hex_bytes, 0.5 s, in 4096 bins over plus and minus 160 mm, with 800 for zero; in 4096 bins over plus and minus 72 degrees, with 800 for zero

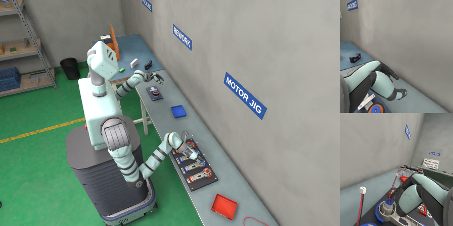R 174 1012 656, 63 77 8, 44 -27 -85, 0, tips 18 37 68, 15 39 104, 5 37 62. L -59 919 1278, 79 61 -9, -11 0 -99, 18, tips 13 -18 105, 12 -61 106, 5 -36 62. Base. Camera 1080, 0 70 71, 100 0 0

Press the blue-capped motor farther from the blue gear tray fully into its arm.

7C67BD89E800800800FFF800800800800800800800800800800800800800800800C70800800800800800800800800800800800800
